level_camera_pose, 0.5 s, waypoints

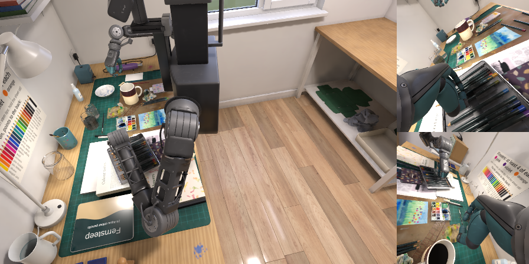R -486 689 1069, 0 100 -1, -36 -1 -93, 5, tips 17 33 106, 18 62 107, 7 43 74, -10 40 66. L -392 853 660, -1 100 -1, 51 -1 -86, 0, tips 18 -36 105, 19 -54 107, 6 -45 63, -10 -42 56. Base. Camera 1678, -3 75 67, 100 5 0
R378672517500600499464499407005t500500500i500500500m500500500r500500500 L402713415499600499551499414000t500500500i500500500m500500500r500500500 B500500500

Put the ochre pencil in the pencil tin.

Rm500500499 L401716415499600499551500414000t501495498i501504497
